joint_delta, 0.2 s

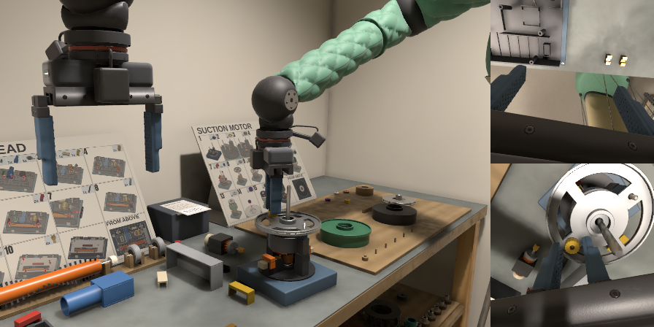R joints 81 23 -116 113 70 -67 -147, 572 34 968, 0 -1 -100, -89 46 0, 26. L joints 50 85 -72 138 71 -78 55, 456 407 1107, 0 0 -100, 0 -100 0, 110. Torso joints 930. Base. Camera -29 580 1204, 77 -61 -18, -62 -79 1

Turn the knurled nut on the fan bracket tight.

R495499498497495503501500
